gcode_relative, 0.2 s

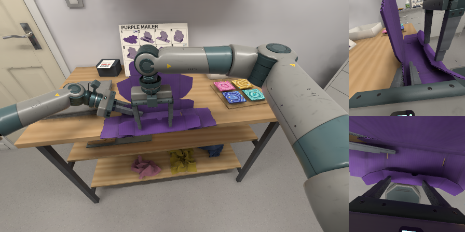R 560 -1 35, 0 1 -100, -2 -100 -1, 110. L 666 62 19, 0 -89 -45, -100 1 -2, 17. Base. Camera 134 -12 460, 73 -12 -67, -16 -99 0

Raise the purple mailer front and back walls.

T1 G91 G1 X0.0 Y0.0 Z0.0 A0.0 B0.0 C0.0 S110.3
T2 G91 G1 X0.0 Y0.0 Z0.0 A0.0 B0.0 C0.0 S16.4
